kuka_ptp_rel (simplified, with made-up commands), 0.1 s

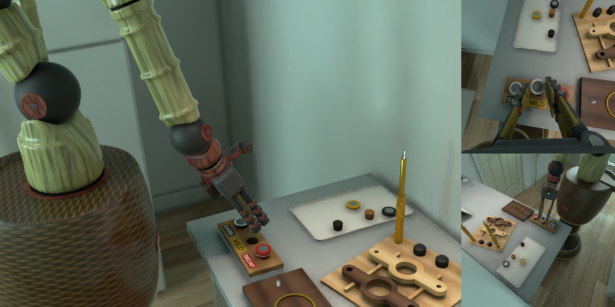R joints 13 -24 81 106 103 18 40, 421 -4 854, 41 22 -89, 46 -89 -1, 35. Torso joints 259. Camera 366 -1098 1584, 2 89 -46, 100 -6 -8

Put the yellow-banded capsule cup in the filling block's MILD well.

PTP_REL {A1 0.31, A2 -0.45, A3 1.24, A4 -0.51, A5 0.42, A6 0.15, A7 -0.75}
GRIP(32.1)
